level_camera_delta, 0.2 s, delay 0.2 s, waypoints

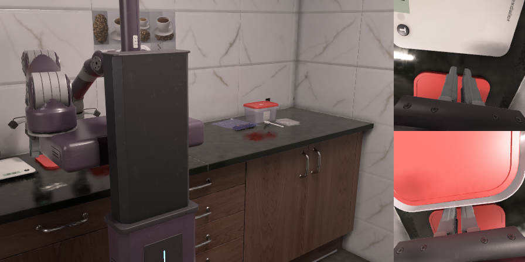R -500 514 1733, 2 99 12, 60 9 -80, 13. L -654 514 1619, -12 99 2, -59 -8 80, 13. Base. Camera 1411, 0 25 97, 100 0 0

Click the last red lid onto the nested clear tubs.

R500506500 L500506500500500500500 B500500500
